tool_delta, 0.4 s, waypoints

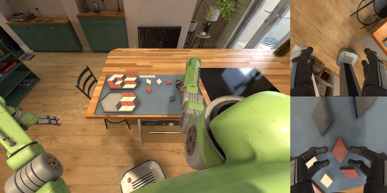R 324 678 601, 0 100 0, -92 0 39, 47, tips 19 -32 131, 18 31 131, -18 31 130, -18 -31 131. L -544 556 196, 0 100 0, 75 0 67, 126, tips 18 74 147, 18 -74 147, -18 -74 147, -18 74 147. Base. Head -25 53. Camera 710, 0 80 61, 100 0 0

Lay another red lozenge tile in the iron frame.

R501501499500501499500t500500500i500500500m500500500r500499500 L500499500500500500500 B500500500
